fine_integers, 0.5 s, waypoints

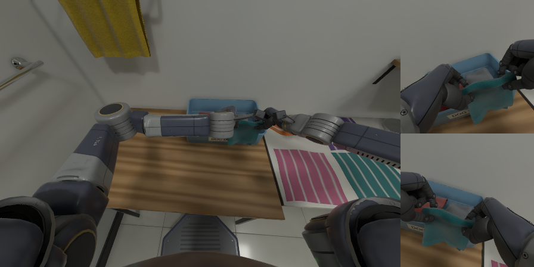R 490 -245 181, 21 39 -90, 98 -14 17, 0, tips 14 37 123, 16 60 125, 7 45 63, -10 43 56, -22 42 51. L 497 -153 182, 17 -40 -90, -98 -2 -18, 0, tips 18 -36 123, 16 -58 124, 7 -45 63, -10 -43 56, -22 -42 51. Base. Head 0 52. Camera 108 -2 615, 61 0 -79, 0 -100 0
49003,-24486,18128,-21687,-19535,-6406,0,1355,3743,12294,1570,5965,12458,684,4500,6253,-1013,4289,5574,-2190,4193,5090,49726,-15348,18240,20416,-20740,6256,32,1808,-3626,12330,1609,-5837,12439,653,-4479,6262,-1004,-4282,5569,-2184,-4196,5082,0,0,0,3,9084

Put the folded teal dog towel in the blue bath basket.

65696,-25381,11558,-21079,-19454,-5326,0,1652,4702,11954,1775,4883,12113,675,4481,6324,-1069,4262,5594,-2149,4192,5094,66336,-16029,11656,19763,-20691,5058,0,1608,-4664,12005,1792,-4733,12058,649,-4490,6269,-1015,-4306,5535,-2116,-4109,5170,-2,0,2,5,9083
